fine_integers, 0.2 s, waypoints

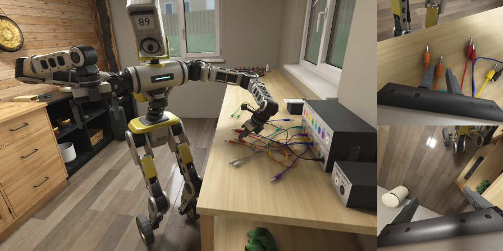R 314 -344 260, 0 0 -100, 0 100 0, 110. L 376 273 36, -57 -10 -81, -17 99 0, 29. Base. Camera 1064 -433 507, -80 47 -38, 53 85 -6
31412,-34369,26006,19,31413,-4,11000,37625,27295,3588,2161,-25099,762,2854,0,0,0

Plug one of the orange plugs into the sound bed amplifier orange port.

31450,-34376,26025,19,31414,-3,11000,37544,27318,2184,2168,-25112,762,2854,-40,5,-2
